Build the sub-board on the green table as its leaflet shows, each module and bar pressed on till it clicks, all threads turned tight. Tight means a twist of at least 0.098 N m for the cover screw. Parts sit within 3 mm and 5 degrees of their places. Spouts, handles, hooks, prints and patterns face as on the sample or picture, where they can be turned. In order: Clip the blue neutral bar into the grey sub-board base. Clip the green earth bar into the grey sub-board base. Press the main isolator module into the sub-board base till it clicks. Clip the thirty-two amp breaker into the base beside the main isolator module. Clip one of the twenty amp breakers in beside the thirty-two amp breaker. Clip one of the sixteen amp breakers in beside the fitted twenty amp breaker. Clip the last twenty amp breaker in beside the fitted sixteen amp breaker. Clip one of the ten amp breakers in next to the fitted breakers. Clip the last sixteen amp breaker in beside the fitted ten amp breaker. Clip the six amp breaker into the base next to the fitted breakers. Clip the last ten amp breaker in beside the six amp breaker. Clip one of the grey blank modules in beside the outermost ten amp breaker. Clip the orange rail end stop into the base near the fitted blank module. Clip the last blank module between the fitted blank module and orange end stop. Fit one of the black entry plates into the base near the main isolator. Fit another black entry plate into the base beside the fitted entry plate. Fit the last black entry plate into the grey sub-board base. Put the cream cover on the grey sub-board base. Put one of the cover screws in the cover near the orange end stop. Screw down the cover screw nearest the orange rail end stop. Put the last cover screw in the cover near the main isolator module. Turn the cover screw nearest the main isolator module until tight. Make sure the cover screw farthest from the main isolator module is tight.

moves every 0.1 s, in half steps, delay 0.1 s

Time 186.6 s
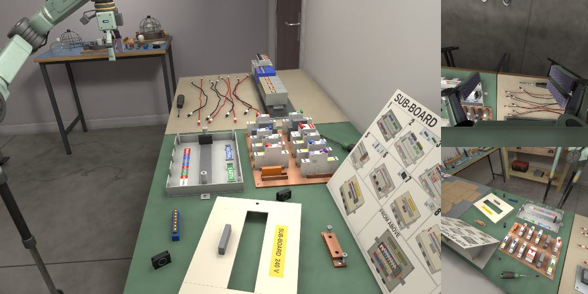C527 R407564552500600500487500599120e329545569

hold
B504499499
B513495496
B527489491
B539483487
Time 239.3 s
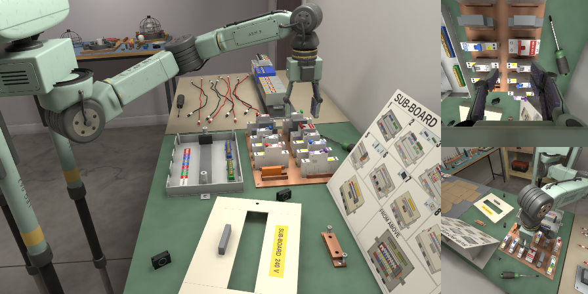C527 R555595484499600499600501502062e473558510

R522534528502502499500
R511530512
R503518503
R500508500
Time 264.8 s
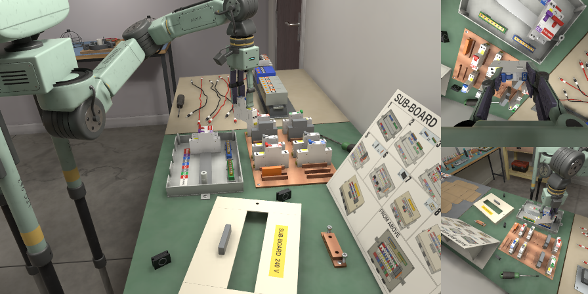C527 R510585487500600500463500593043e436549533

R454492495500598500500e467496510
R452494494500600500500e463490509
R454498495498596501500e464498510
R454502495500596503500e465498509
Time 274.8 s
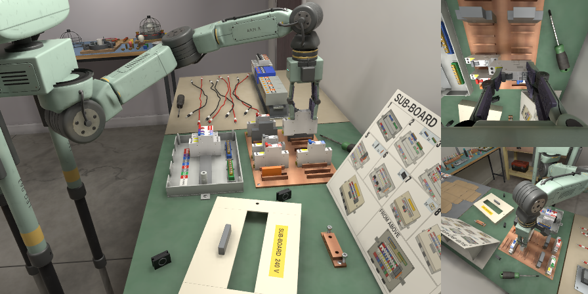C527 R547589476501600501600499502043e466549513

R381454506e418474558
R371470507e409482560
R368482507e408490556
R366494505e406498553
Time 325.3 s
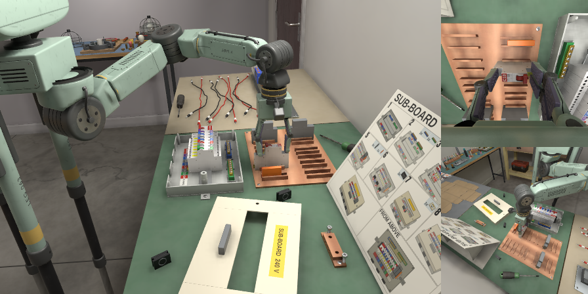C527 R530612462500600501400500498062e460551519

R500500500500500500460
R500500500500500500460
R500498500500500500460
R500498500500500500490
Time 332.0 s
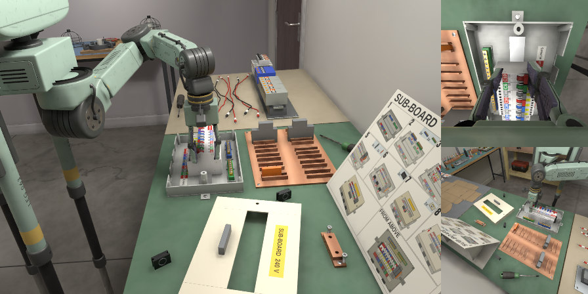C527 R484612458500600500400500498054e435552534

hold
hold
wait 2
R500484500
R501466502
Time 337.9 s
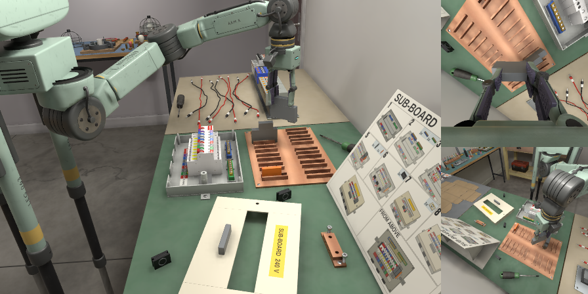C527 R536587489501600501434500575043e455550523

R421486446497598503500e460484519
R423490445497598503500e469494516
R423492445498598501500e471494515
R423496445498598501500e471488512
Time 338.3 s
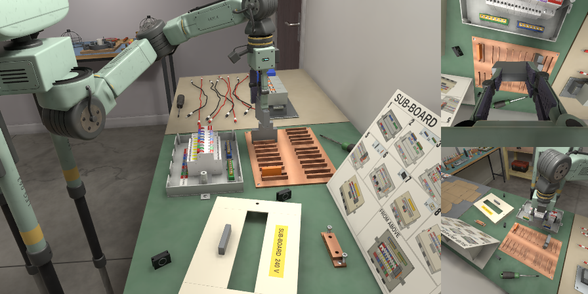C527 R520584477501600500499500600043e447548527

R420494445500600503500e481502511
R420494445500598503500e484500509
R423498445498598501500e487498506
R422500444498598501500e491500505
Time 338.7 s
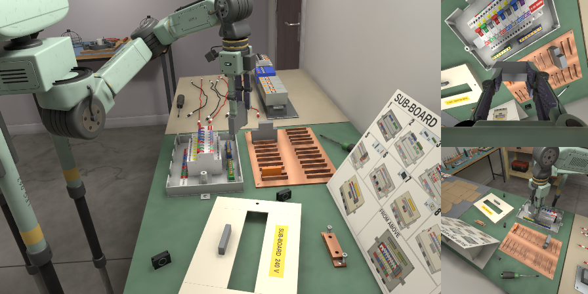C527 R504583466501600501564499576043e443547529

R421512446498598501500e493502504
R426530448500594503500e502516506
R442556458498576501500e510532505
R462572472498550501500e498520507
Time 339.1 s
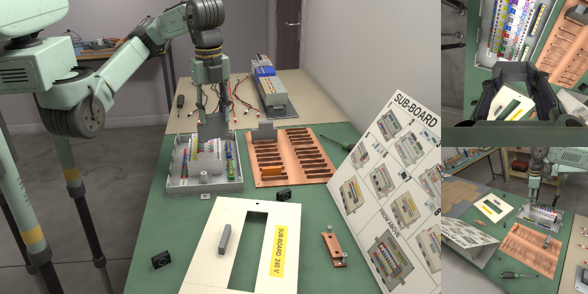C527 R488587455501600501598499518043e443550530

R480572486498526501500e491510508
R492554494498508501500e495512507
R499532498
R500514500
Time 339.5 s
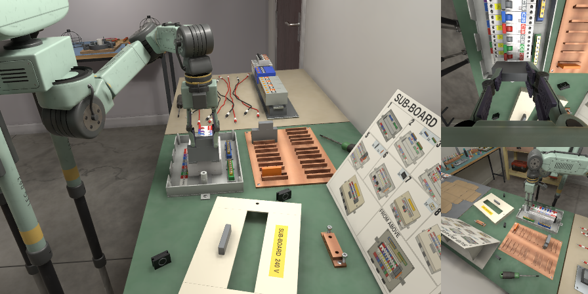C527 R484600452500600500600500502043e442552531

hold
R500500500
hold
hold
R500510503
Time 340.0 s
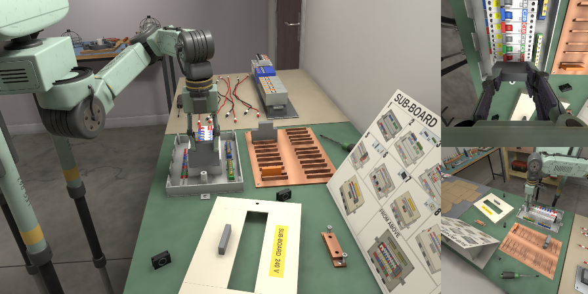C527 R484601452500600500600500502043e442553531

R500518506
R501522507
R500522506
R498524504
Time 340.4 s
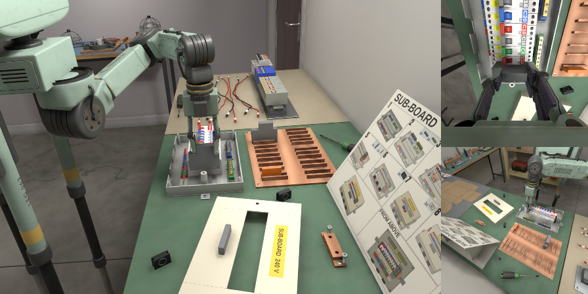C527 R484605453500600500600500502043e441555533

R498524501
R498522501
R498520501e497504503
R498518501
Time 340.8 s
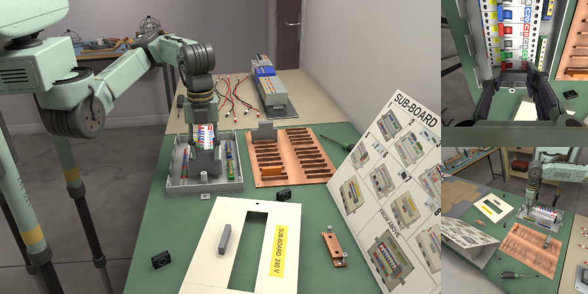C527 R484610454500600500600500502043e441557533

R500518500
R500522500500500500500
R500524500
R500532500
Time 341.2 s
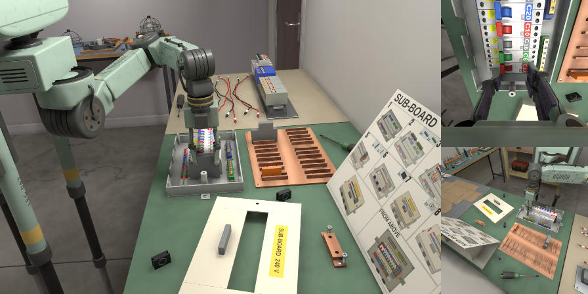C527 R484612454500600500600500501043e442558533

R500540500
R500542500
hold
hold
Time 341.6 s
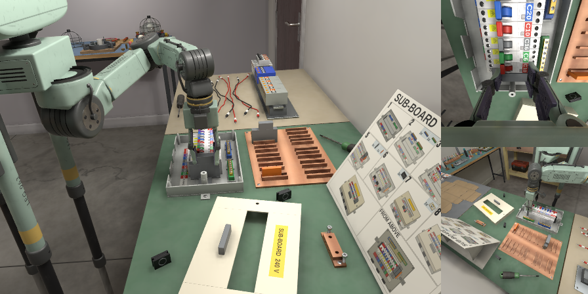C527 R484612454501600500600499502043e442558533

R501526502
R501512502498500501508
R500504500
R500500500
Re499492498
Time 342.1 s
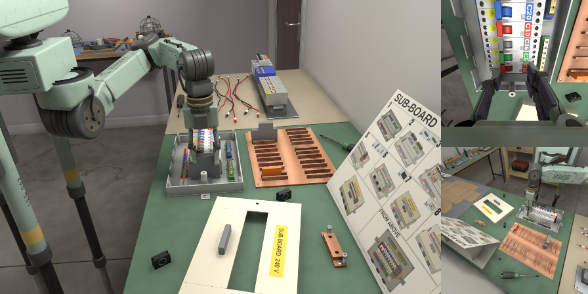C527 R484612454500600500600500502044e441559533

R500498500
hold
hold
R500498500500500500519
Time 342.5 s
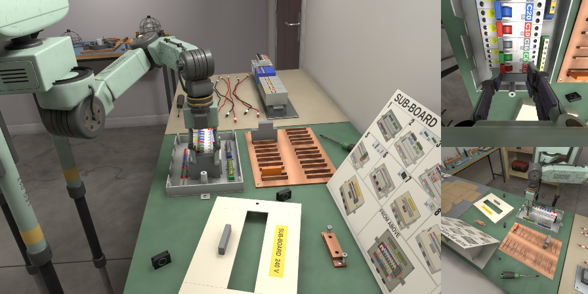C527 R484612454500600500600500502044e441558533

hold
hold
hold
hold
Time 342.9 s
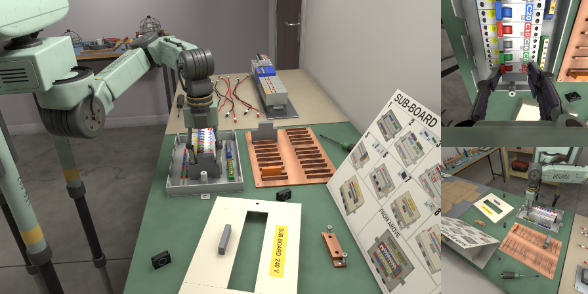C527 R484612454500600500600500502063e441558533

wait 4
R500502500
R501502502
hold
hold
hold
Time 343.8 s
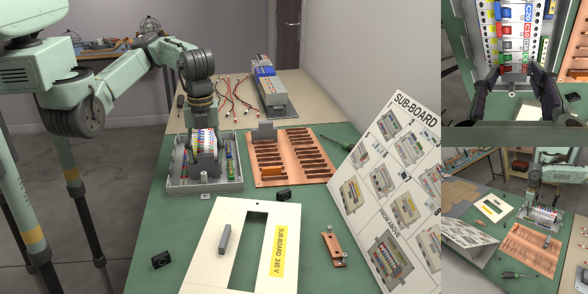C527 R484612454500600500600500502063e441558533

R500486500
R503468497500500500504
R517448496
R537440494
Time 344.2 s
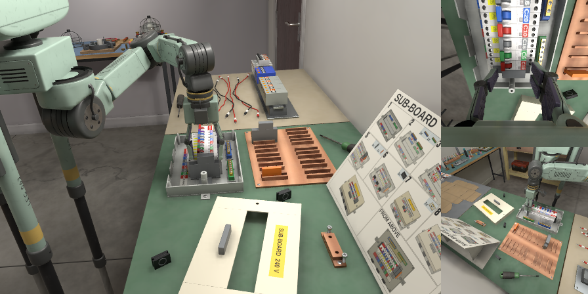C527 R485606454501600500600499502067e442555532

R573452489e545472469
R603476484e564482458
R622500481e574492451
R625516482500500500500e576506450
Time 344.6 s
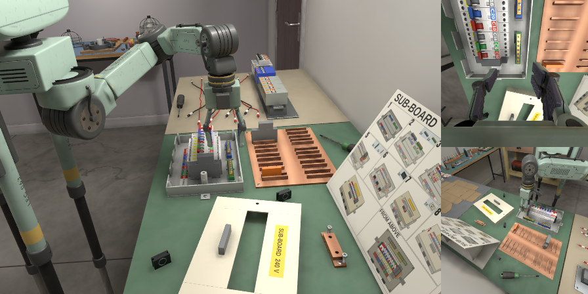C527 R504599451500600500600500502067e454552525

R617530483e571516451
R603540484e561524457
R575550488e543526470
R542550493e524522485
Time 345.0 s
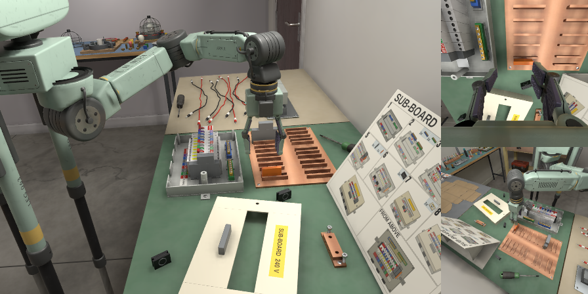C527 R525607448499600500600501502067e467556516

R519540497
R506524500
R500512500
hold
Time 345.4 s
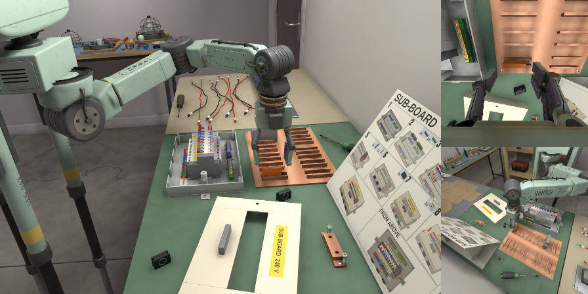C527 R527612447500600500600500501067e468558515

hold
hold
R500516500
R500532500
R500536500
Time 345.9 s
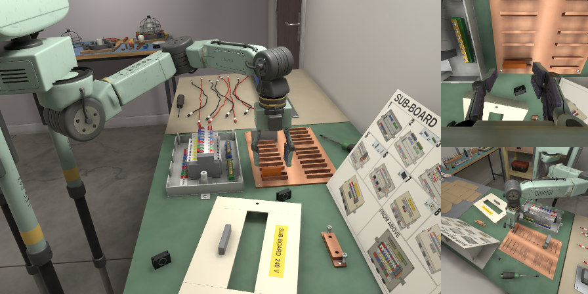C527 R527615447500600500600500502067e468560516

R500528500
R500516500
R500506500
hold
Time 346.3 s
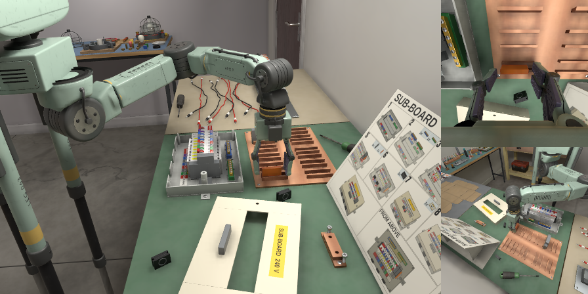C527 R527620447500600500600500502067e468562516

R500500500500500500460
R500500500500500500460
R500500500500500500460
R500500500500500500460
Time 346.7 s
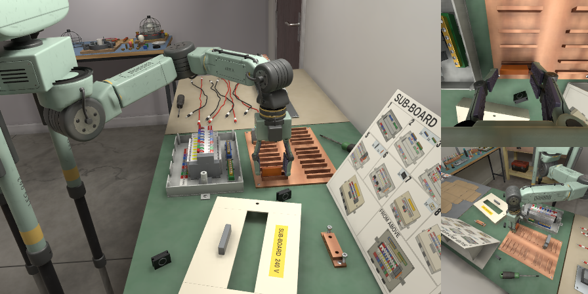C527 R527620447500600500600500502056e468563516

R500500500500500500460
R500500500500500500490
R500500500500500500490
R500500500500500500490
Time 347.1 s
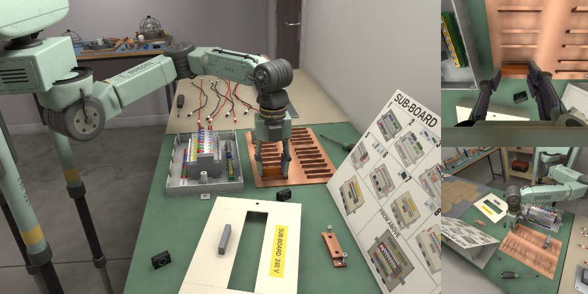C527 R527620447500600500600500502050e468563516

hold
hold
hold
hold
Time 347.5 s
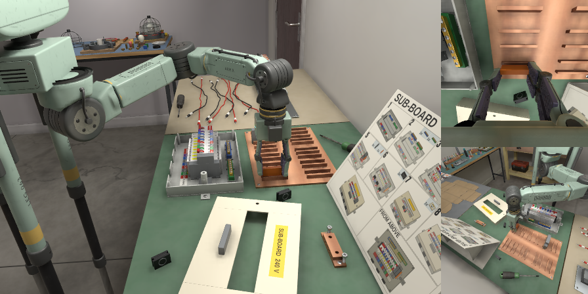C527 R527620447500600500600500502050e468563516

R497486500
R492468499
R460452497e481472511
R427448495e466464522
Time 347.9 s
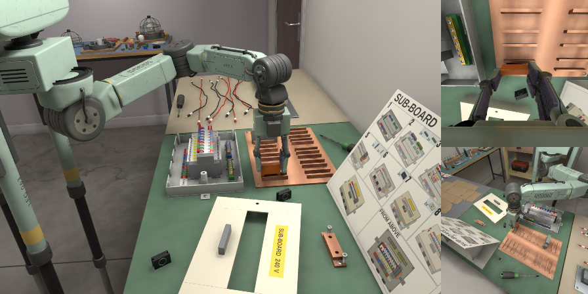C527 R524614447500600500600500502050e467560517

R397450492e454464529
R383458491e451474532
R379468489e451476529
R379476489e454482527
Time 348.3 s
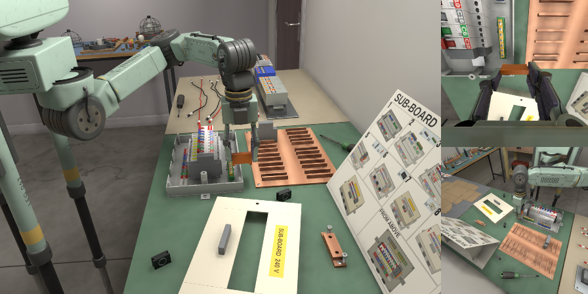C527 R501605445501600500600499502050e456553523

R393490490e462490523
R414506493e472498517
R449524494e486506512
R479536497
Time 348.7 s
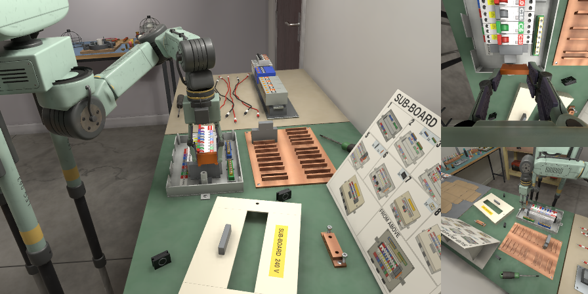C527 R483606443501600500600499502050e450552527

R494530500
R499516498
R500504500
hold
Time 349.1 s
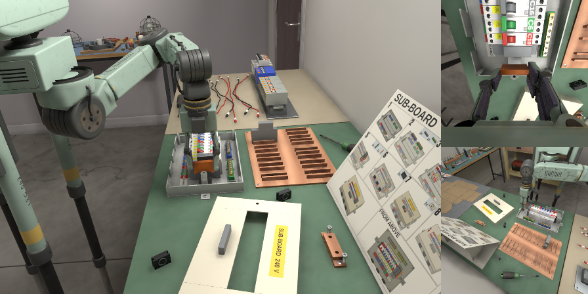C527 R483610443500600500600500502050e450554528

hold
R501504502
R500508503
R500514503
R500518503
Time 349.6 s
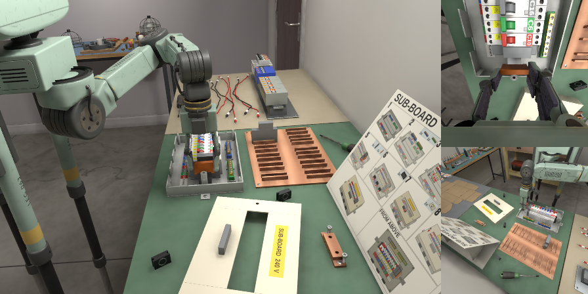C527 R483611444500600500600500502050e450555528

R500524503
R498526501
R498522501
R500520500
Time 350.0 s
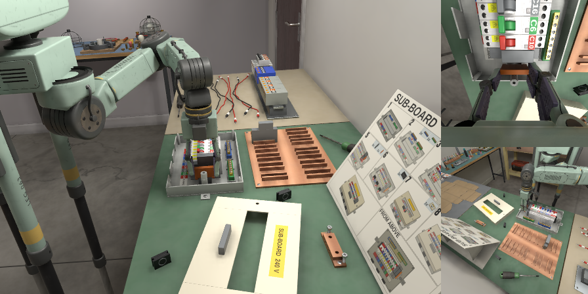C527 R483616444500600500600500502050e450558529

R500518500
R500518500e498500501
R500518500
R500522500
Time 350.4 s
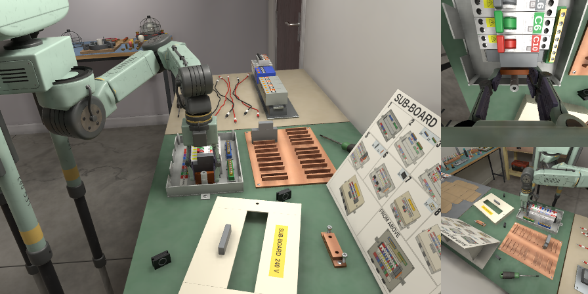C527 R483619444500600500600500502050e450558529

R500528500
R500536500
R500536500
hold
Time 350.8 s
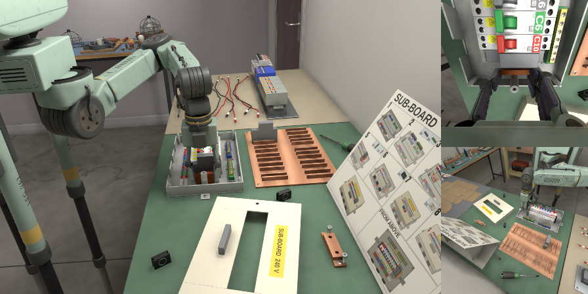C527 R483620444501600500600499502050e451558528

hold
hold
R501518502
R500510500498500501508
R500504500
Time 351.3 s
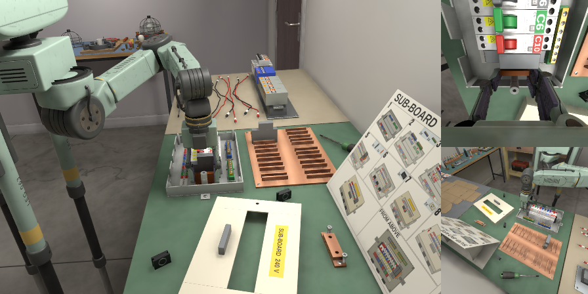C527 R483620444501600500600499502050e451559529

R500498500
hold
hold
R500498500500500500513
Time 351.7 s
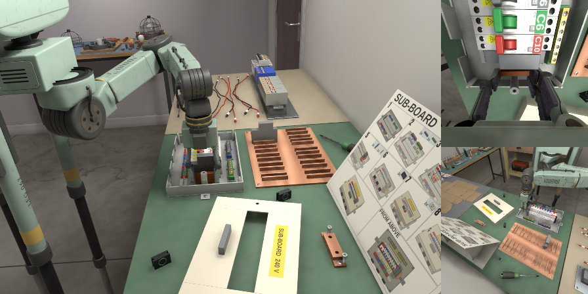C527 R483620444500600500600500502050e451559529

hold
hold
hold
hold
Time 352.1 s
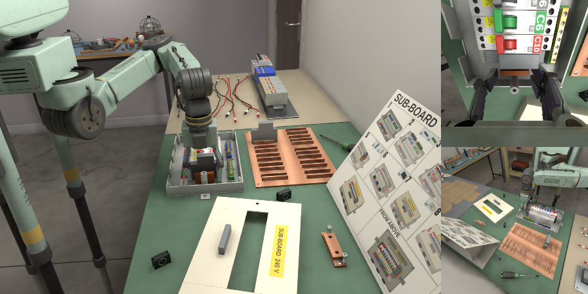C527 R483620444500600500600500502064e451559529

hold
R500482500
R501462502
R509432511e486468499
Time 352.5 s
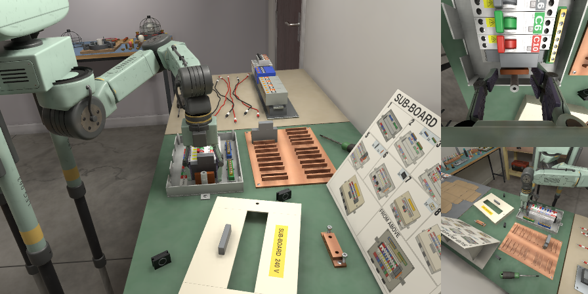C527 R483616444500600500600500501064e450558529

R521414524e479466503
R542416551e471478509
R561434576e468494515
R576454593e472508517
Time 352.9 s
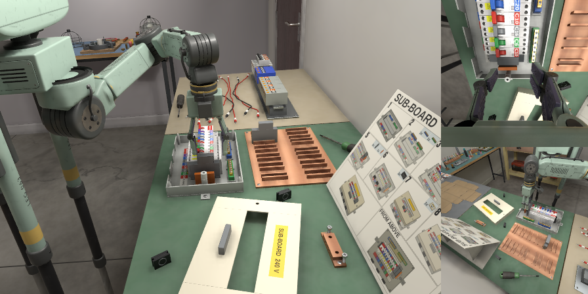C527 R491600454500600500600500502064e444553531

R581470602e479512513
R584484605e478488506
R584492605e482476500
R584496605e496488498
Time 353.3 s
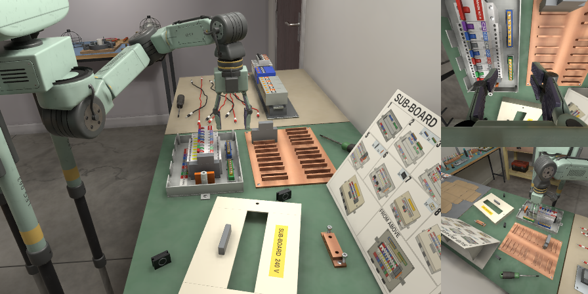C527 R508595475499600499600501502064e440552532

R582502603e509506498
R581510599e520514496
R575518592e526518493
R557532572e519520497
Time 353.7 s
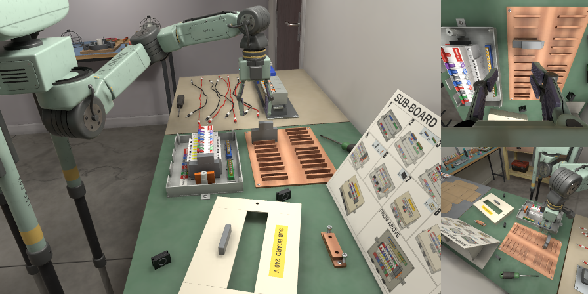C527 R524596495499600499600501502064e443554531

R539542548e513522499
R520536523e508516501
R507524508
R501510502
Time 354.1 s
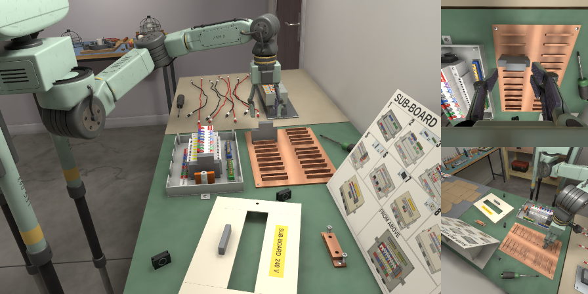C527 R529603502500600500600500502064e445558531

hold
hold
hold
R500510500
R503522500
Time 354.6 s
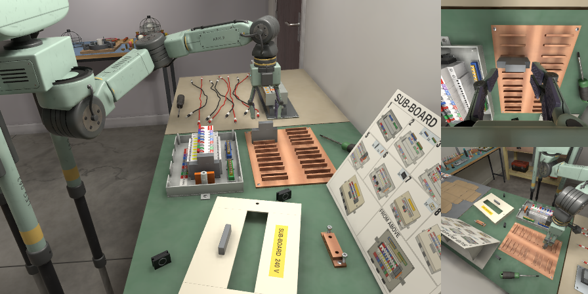C527 R529604502500600500600500502064e445558532

R503534500
R502540499
R500534500
R500522500
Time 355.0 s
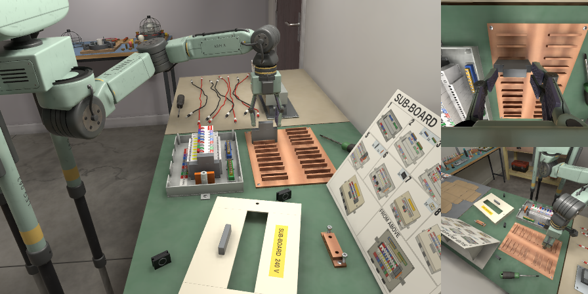C527 R530611502500600500600500502064e445562532

hold
hold
hold
R500500500500502500460
R500500500500502500460
